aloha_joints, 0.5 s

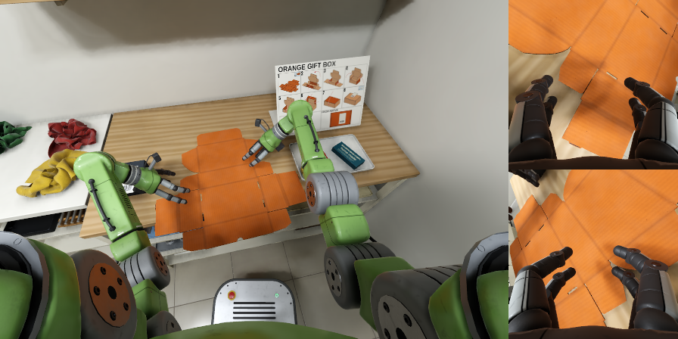R joints -5 24 50 17 78 -114 72, 599 11 942, -11 63 -77, 86 -33 -39, 59, tips 18 -38 146, 18 38 146, -18 38 147, -18 -37 146. L joints 34 -23 72 58 93 -143 81, 459 283 943, 22 -53 -82, -71 -66 24, 106, tips 18 54 147, 18 -69 149, -18 -68 148, -18 69 148. Torso joints 749. Base. Head 0 56. Camera 105 1 1583, 56 0 -83, 0 -100 0
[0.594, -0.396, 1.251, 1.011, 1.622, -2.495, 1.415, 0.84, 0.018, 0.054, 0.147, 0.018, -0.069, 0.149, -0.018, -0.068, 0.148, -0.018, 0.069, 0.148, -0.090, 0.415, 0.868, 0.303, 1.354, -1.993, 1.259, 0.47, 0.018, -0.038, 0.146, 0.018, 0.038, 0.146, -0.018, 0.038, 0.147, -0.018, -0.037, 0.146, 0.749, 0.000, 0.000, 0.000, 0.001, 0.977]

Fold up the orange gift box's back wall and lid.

[0.589, -0.377, 1.237, 0.979, 1.644, -2.507, 1.388, 0.72, 0.018, 0.049, 0.146, 0.018, -0.054, 0.146, -0.018, -0.053, 0.146, -0.018, 0.053, 0.146, -0.091, 0.415, 0.867, 0.302, 1.354, -1.994, 1.259, 0.47, 0.018, -0.038, 0.146, 0.018, 0.037, 0.147, -0.018, 0.038, 0.146, -0.018, -0.037, 0.147, 0.749, 0.000, 0.000, 0.000, 0.001, 0.977]
